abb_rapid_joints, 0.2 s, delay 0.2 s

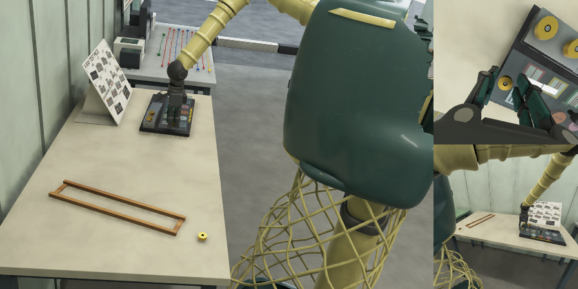R joints 106 27 34 101 -82 -41 -154, 710 -175 60, 0 0 -100, 60 -80 0, 39. Torso joints 844. Base. Camera -65 1193 835, 33 -81 -48, -89 -44 13
MoveAbsJ [105.8,26.9,34.2,101.2,-81.7,-40.7,-153.7], vmax, fine, tool0;
g_MoveTo 39.4;
Set_torso [844.5];
Set_base [0.0,0.0,0.0];

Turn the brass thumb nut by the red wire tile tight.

MoveAbsJ [106.1,26.5,33.6,101.2,-81.1,-40.2,-147.7], vmax, fine, tool0;
g_MoveTo 15.4;
Set_base [-0.1,0.0,0.0];
